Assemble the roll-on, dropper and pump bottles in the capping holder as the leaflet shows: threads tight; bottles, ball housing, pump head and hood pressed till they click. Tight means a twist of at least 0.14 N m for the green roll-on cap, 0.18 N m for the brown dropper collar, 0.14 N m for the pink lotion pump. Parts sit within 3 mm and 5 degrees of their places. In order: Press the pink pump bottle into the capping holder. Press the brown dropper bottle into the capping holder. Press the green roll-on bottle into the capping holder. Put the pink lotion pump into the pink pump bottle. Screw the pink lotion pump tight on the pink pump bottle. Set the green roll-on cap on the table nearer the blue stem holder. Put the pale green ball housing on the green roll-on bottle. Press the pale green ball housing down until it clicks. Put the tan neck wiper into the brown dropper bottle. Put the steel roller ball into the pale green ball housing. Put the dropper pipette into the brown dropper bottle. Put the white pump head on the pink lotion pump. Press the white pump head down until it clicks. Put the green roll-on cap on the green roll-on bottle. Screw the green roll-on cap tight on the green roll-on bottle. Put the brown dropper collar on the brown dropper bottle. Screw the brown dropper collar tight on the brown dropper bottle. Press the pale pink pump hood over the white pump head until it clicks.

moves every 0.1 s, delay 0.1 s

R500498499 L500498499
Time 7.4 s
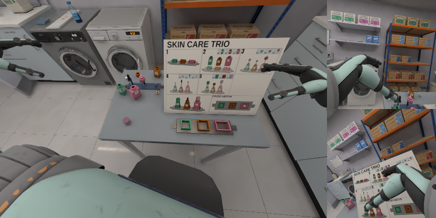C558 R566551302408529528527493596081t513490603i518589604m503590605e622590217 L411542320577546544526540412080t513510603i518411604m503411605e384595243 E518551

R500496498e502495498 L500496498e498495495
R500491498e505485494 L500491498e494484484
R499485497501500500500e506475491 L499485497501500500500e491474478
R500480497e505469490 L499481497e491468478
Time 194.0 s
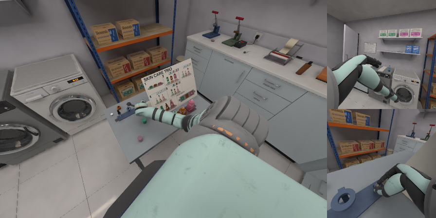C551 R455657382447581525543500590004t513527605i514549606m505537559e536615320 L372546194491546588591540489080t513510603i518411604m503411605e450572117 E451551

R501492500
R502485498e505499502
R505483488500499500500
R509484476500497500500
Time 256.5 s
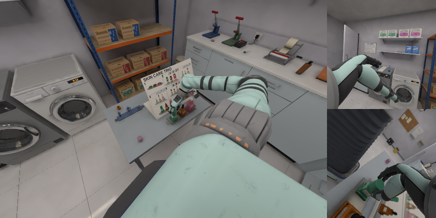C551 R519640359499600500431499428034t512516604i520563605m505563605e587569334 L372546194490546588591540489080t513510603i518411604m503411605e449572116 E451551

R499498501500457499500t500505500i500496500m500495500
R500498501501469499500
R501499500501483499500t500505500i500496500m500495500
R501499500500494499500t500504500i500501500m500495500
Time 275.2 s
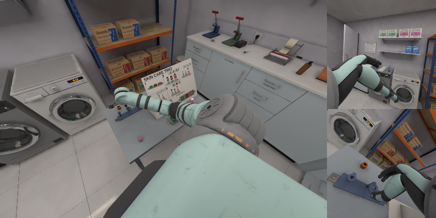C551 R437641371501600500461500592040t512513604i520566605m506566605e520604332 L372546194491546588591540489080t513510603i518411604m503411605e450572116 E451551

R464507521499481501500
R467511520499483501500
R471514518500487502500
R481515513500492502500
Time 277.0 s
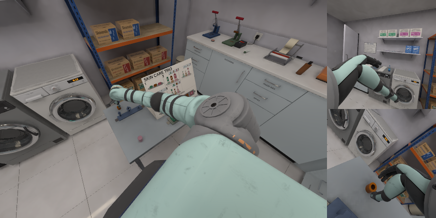C551 R417652382500600500433500574040t512513604i520566605m506566605e498590334 L372546194491546588591540489080t513510603i518411604m503411605e450572116 E451551

R501515500t500502500i500498500m500498500
R501512500t500503500
R501506500t501510498i499495499m500495499
Rt500501500i500499500m500499500
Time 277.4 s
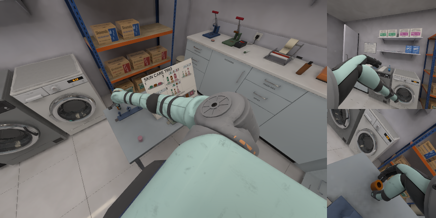C551 R417659382500600499433501574035t513517604i520564605m505564605e494590331 L372546194491546588591540489080t513510603i518411604m503411605e450572116 E451551

Rt501508499i500495500m500496499
Rt499498501i500499501m500499501
Rt500502501i500496501m500496501
Rt499501501i500496500
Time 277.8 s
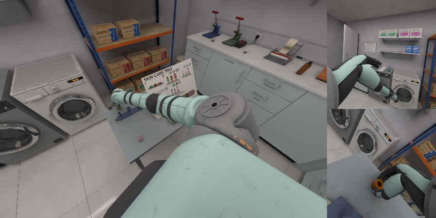C551 R417659382500600500433500574026t513522604i520560605m505560605e493590331 L372546194491546588591540489080t513510603i518411604m503411605e450572116 E451551

Rt500503500i500494500m500495500
Rt500504500i500494500m500495500
Rt500501500i500499500m500499500
Rt501509498i499497499m500497499
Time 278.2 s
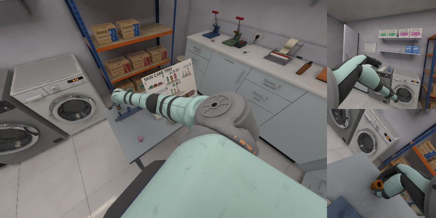C551 R417659382500600500433500574022t513522605i520556606m505556606e493590331 L372546194491546588591540489080t513510603i518411604m503411605e450572116 E451551

Rt502517495i499494498m500494497
Rt502522493i499490497m499491496
Rt502520493
Rt502520493i498489496m499490496
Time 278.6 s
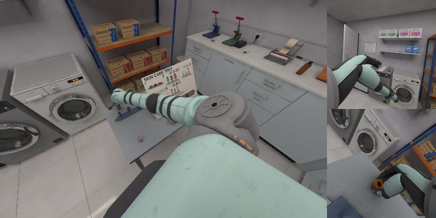C551 R417659382500600500433501574019t513524604i520556606m505556605e493590331 L372546194491546588591540489080t513510603i518411604m503411605e450572116 E451551

hold
hold
R501490500i499489497
R501480500500498500500
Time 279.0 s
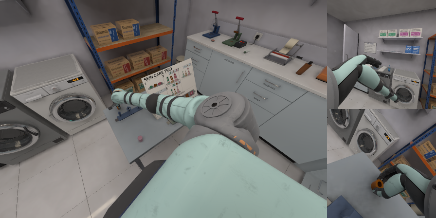C551 R417658382500600500433501574019t513524604i520556605m504556605e493590331 L372546194491546588591540489080t513510603i518411604m503411605e450572116 E451551

R502470500500495500500
R504463499500492500500
R508458497500488500500e526496518
R513456495500484501500e530493521
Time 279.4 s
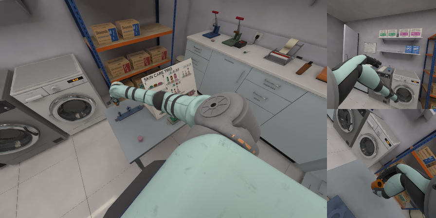C551 R417645381500600500426500568019t513525604i521556605m504556605e500590336 L372546194491546588591540489080t513510603i518411604m503411605e450572116 E451551

R522462492499481500500e535496519
R529469489499480500500e539498516
R534479486499481500500
R537486484499481500500
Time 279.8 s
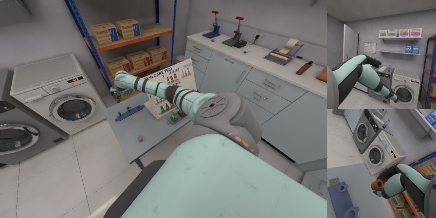C551 R427630377500600500411500545019t513525604i521556605m504556605e516589344 L372546194491546588591540489080t513510603i518411604m503411605e450572116 E451551

R539493483499480500500
R540497482499480500500
R540499483499481500500
R540499483499481500500
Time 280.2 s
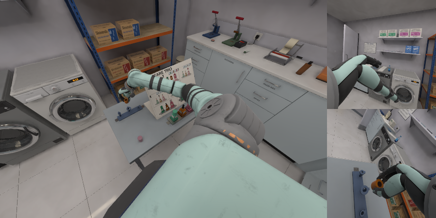C551 R444628370500600501402500517019t513525604i521556605m504556605e534589347 L372546194491546588591540489080t513510603i518411604m503411605e450572116 E451551

R540499483499481499500
R539500484499481499500
R539500485499481500500
R540499486499480500500
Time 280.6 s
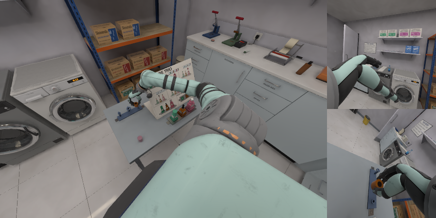C551 R461628363500600501401500489019t513525604i521556605m504556605e551586346 L372546194491546588591540489080t513510603i518411604m503411605e450572116 E451551

R541499489499480500500
R542500492499481500500t501519494i498488497e529492492
R543500495499481499500e526492492
R543499498499481499500
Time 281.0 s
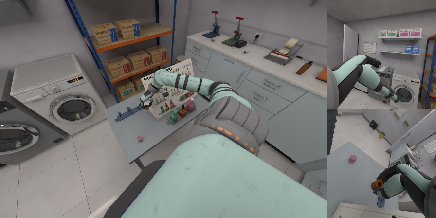C551 R479628358500600501408500460019t512524604i521556605m504556605e565582344 L372546194491546588591540489080t513510603i518411604m503411605e450572116 E451551

R542499502499481500500
R542500506500481500500
R542500508500481499500
R542500511499481499500
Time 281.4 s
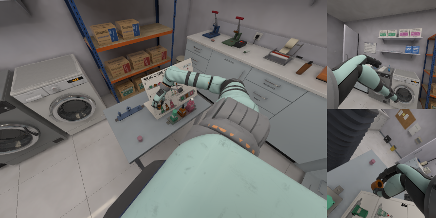C551 R497627359500600501424500435019t511524604i520555606m504556605e574577341 L372546194491546588591540489080t513510603i518411604m503411605e450572116 E451551

R541500513499481499500
R541499513500481499500
R542499514500482499500t503520493m501491497
R543500514500482499500
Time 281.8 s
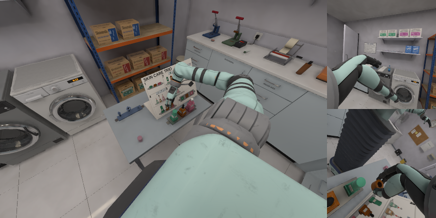C551 R515627364500600500445500416019t511524604i520555606m505556605e579572340 L372546194491546588591540489080t513510603i518411604m503411605e450572116 E451551

R542502513500485499500
R538503512500489499500
R528505509500494499500
R517507506500497500500
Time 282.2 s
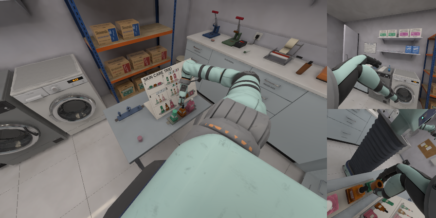C551 R532629369500600500463500407019t512524604i521555606m506556605e582567339 L372546194491546588591540489080t513510603i518411604m503411605e450572116 E451551

R508505503
hold
hold
R500499500500500499500
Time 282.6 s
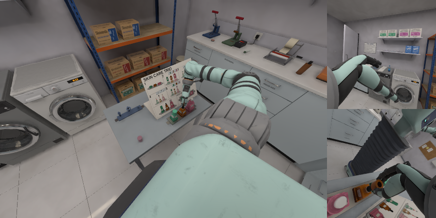C551 R535631370500600500465500406019t512524604i521555606m506556605e582568338 L372546194491546588591540489080t513510603i518411604m503411605e450572116 E451551

R500499500t504520493
hold
hold
hold
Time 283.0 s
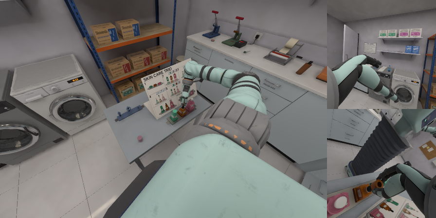C551 R535631370500600500465500406019t512524604i521555606m506556605e582568339 L372546194491546588591540489080t513510603i518411604m503411605e450572116 E451551

R499498500
R498498500
hold
hold
hold
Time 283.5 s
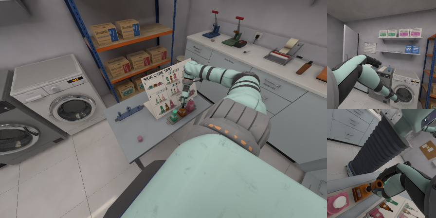C551 R535630370500600500465500406019t513524604i521555606m506556605e582568339 L372546194491546588591540489080t513510603i518411604m503411605e450572116 E451551

Re500509497
Re499521493
Re497528491
Re495529491
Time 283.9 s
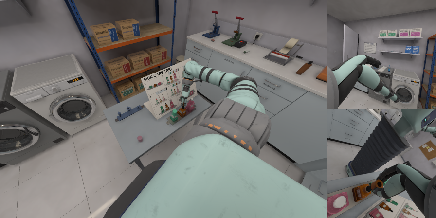C551 R535631370500600500465500406019t513524604i521555606m506556605e582572337 L372546194491546588591540489080t513510603i518411604m503411605e450572116 E451551

Re493527492
Rt504520493i497488496
R499499500
hold
